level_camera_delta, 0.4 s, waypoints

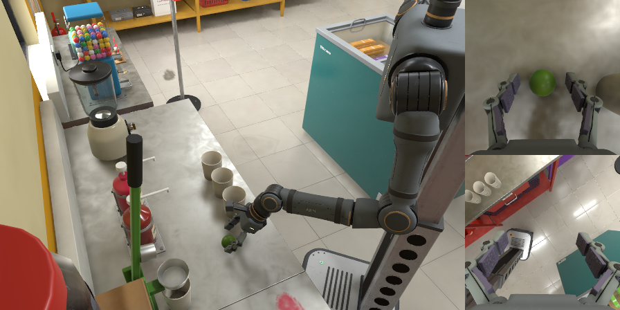R 295 421 1304, -41 91 5, 18 2 98, 106. L -15 981 692, -57 82 -1, -2 0 100, 76. Camera 1008, 0 67 74, 100 0 0

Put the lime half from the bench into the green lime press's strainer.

R500500500500500500500 L500500500501500500466
